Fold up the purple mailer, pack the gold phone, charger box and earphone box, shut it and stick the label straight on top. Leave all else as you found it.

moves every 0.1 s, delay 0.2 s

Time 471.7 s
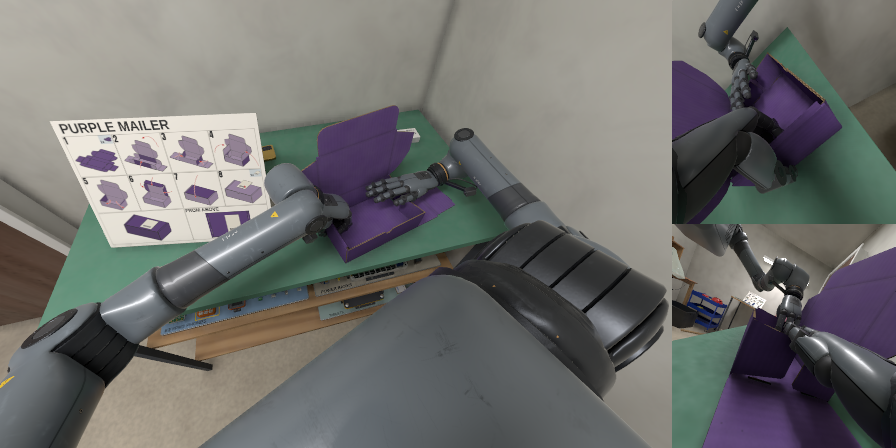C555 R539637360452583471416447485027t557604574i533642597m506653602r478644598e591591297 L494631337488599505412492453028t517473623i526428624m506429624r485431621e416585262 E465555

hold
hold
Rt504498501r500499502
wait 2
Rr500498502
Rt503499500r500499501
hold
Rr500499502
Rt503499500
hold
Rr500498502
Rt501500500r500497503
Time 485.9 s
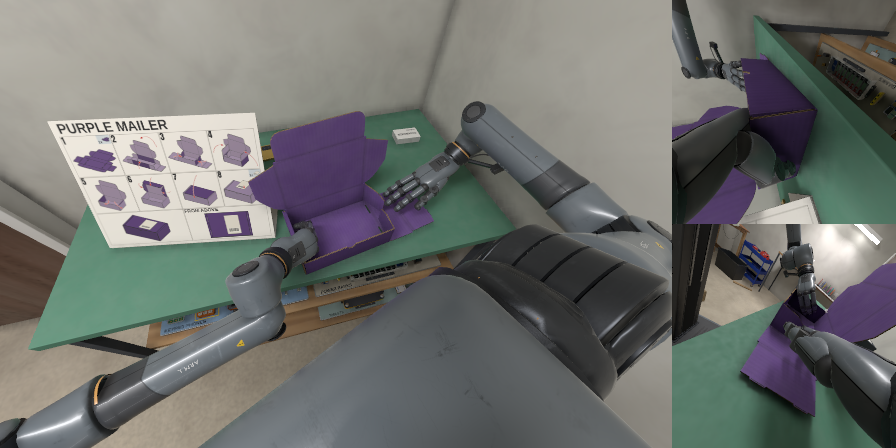C555 R555630361490599496408489461028t558603574i533642597m506653601r478644597e601578291 L472629328468562571409500459009t516467623i525442623m506442623r486439620e397596229 E465555

R503504502 L500481499487501494500t500510500m500491501r499493501
Rm500500499 L501477498483501492500t500505500m500494501
Rm500501498 L500477498482500492500i500497501m500497501
L500477497483500492500t500500501
Rm500502498 L501476497483501492500
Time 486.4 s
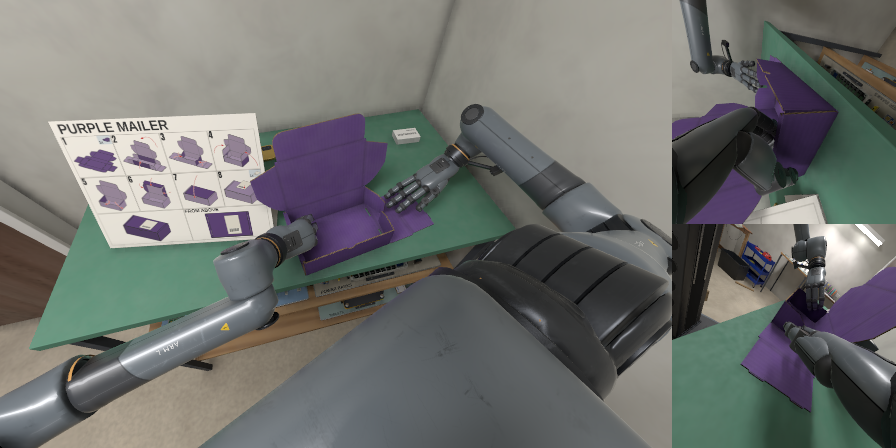C555 R556632362490599496409489460028t558603574i533642597m506653602r478644597e601578292 L472624327473575561409500459030t516477623i526431624m506431624r485430620e393587235 E465555

Rm500501498 L500477497482501492500
Rm500502498 L504478499483500492500t501502500i500498500m500497500r500497500
Rm500501498 L521484508485500494500t501508500i501492500m500491500r499491500
Rm500500499 L539494517487500495500t500513500i501487500m500486500r499487501
Rm500499500 L536517517489500495500t500517500i502483500m500483500r499485501
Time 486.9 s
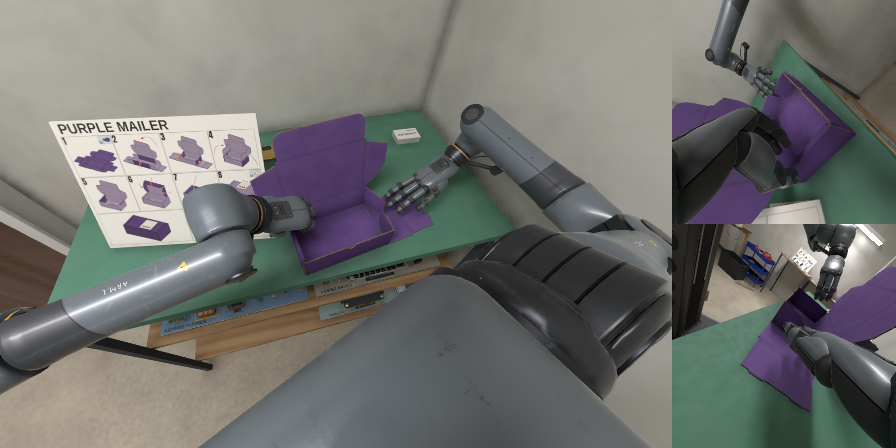C555 R556632362490599496409489460028t558603574i533642597m506653602r478644597e601578292 L473612325485593534408500460032t516478624i526429625m506429625r485429621e389571244 E465555

L522537511490500495500t500514500i501486500m500486500r499486500
L508545505490500495500m500492500
L501542501490500495500
L499533501489500495500
L500523501490500495500
